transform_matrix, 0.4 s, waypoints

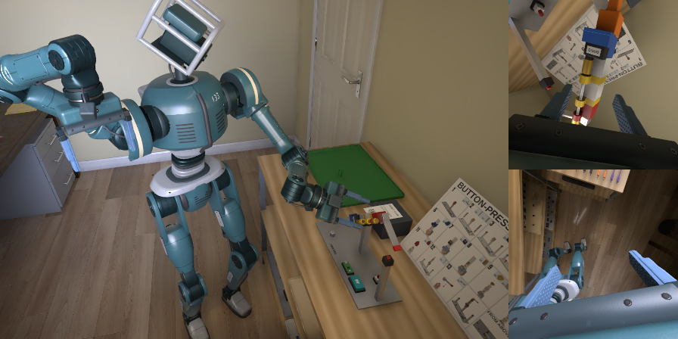R 328 -351 547, 0 0 -100, 0 -100 0, 110. L 618 205 251, 70 63 -34, -31 70 64, 66. Base. Camera 1025 -483 916, -66 50 -56, 63 78 -4
right matrix: 1.000 -0.001 0.000 0.328 -0.001 -1.000 -0.001 -0.351 0.000 0.001 -1.000 0.547; gripper: 0.110
left matrix: -0.644 -0.312 0.699 0.618 0.342 0.699 0.628 0.205 -0.684 0.643 -0.344 0.251; gripper: 0.066
base: 0.000 0.000 0.000

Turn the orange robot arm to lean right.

left matrix: -0.646 -0.312 0.697 0.571 0.342 0.698 0.629 0.163 -0.683 0.645 -0.344 0.274
